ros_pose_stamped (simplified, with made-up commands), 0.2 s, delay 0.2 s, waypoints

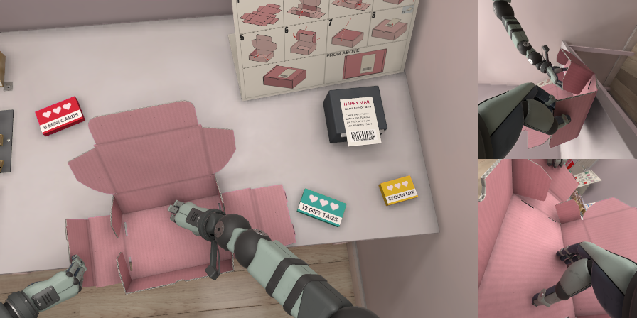R 567 -29 813, 2 2 -100, 49 87 3, 80, tips 12 -7 104, 17 85 105, 3 86 105, -10 86 102. L 484 194 890, 61 -15 -78, -14 94 -30, 0, tips 13 -26 104, 19 -36 103, 4 -36 105, -10 -38 101. Base. Camera 453 -123 1785, 26 -2 -97, -6 -100 1
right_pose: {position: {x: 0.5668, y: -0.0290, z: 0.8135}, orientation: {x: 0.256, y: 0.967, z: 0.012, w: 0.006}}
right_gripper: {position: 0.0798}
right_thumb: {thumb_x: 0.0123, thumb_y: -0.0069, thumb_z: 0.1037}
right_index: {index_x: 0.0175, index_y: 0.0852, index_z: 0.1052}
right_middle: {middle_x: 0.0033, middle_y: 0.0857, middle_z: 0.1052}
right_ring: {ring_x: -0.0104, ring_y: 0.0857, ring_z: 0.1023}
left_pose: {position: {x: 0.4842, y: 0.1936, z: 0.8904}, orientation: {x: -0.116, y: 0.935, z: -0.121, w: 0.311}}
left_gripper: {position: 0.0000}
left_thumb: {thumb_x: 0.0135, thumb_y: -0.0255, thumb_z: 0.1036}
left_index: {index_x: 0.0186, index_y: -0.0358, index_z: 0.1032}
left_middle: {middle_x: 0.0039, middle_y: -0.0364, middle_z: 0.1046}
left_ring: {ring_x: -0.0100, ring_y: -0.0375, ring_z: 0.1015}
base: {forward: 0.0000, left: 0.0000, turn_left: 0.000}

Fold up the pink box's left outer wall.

right_pose: {position: {x: 0.5624, y: -0.0324, z: 0.7993}, orientation: {x: 0.254, y: 0.967, z: 0.002, w: -0.004}}
right_gripper: {position: 0.0656}
right_thumb: {thumb_x: 0.0143, thumb_y: -0.0029, thumb_z: 0.1037}
right_index: {index_x: 0.0180, index_y: 0.0849, index_z: 0.1053}
right_middle: {middle_x: 0.0042, middle_y: 0.0824, middle_z: 0.1070}
right_ring: {ring_x: -0.0103, ring_y: 0.0856, ring_z: 0.1023}
left_pose: {position: {x: 0.4886, y: 0.1833, z: 0.8704}, orientation: {x: -0.081, y: 0.950, z: -0.005, w: 0.303}}
left_thumb: {thumb_x: 0.0152, thumb_y: -0.0430, thumb_z: 0.0980}
left_index: {index_x: 0.0158, index_y: -0.0286, index_z: 0.0994}
left_middle: {middle_x: 0.0041, middle_y: -0.0322, middle_z: 0.1024}
left_ring: {ring_x: -0.0098, ring_y: -0.0368, ring_z: 0.1012}
base: {forward: 0.0005, left: 0.0001, turn_left: 0.000}
